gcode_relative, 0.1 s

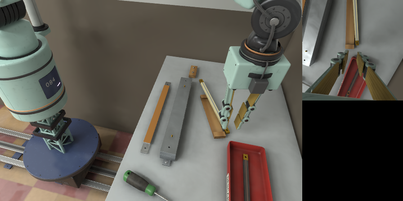R 942 -154 105, 0 2 -100, 97 23 0, 30. Camera 815 -641 600, -20 70 -68, 96 27 -1

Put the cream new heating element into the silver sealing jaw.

G91 G1 X-6.9 Y23.3 Z0.0 A0.2 B0.0 C1.9 S30.4
